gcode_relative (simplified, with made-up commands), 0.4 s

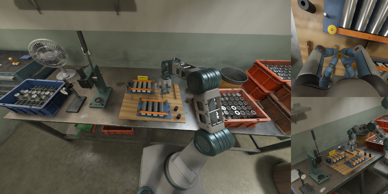R 596 66 921, 1 0 -100, 57 82 1, 19, tips 0 -18 156, 19 0 156, 0 19 157, -19 0 157. Base. Head 4 50. Camera 16 169 1543, 64 5 -77, 8 -100 0

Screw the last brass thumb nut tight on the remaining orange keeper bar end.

G91 G1 X-54.1 Y-9.1 Z3.7 A-0.1 B-0.1 C37.0 S3.6
